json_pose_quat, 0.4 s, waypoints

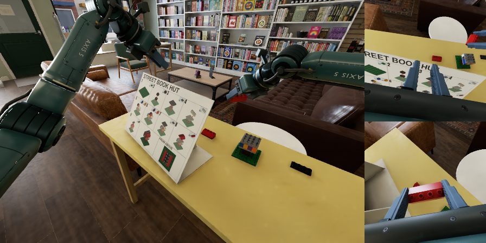R 639 -193 231, 66 25 -71, 34 -94 -2, 63. L 640 84 342, 50 -50 -71, -72 -70 -1, 22. Base. Camera 118 2 453, 84 2 -55, 3 -100 0
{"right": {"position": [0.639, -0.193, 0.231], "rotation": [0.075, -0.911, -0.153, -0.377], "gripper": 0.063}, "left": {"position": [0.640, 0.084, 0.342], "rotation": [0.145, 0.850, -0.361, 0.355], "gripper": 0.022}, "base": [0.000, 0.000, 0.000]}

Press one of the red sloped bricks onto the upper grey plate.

{"right": {"position": [0.633, -0.198, 0.223], "rotation": [0.078, -0.909, -0.161, -0.376], "gripper": 0.053}, "left": {"position": [0.640, 0.085, 0.341]}}
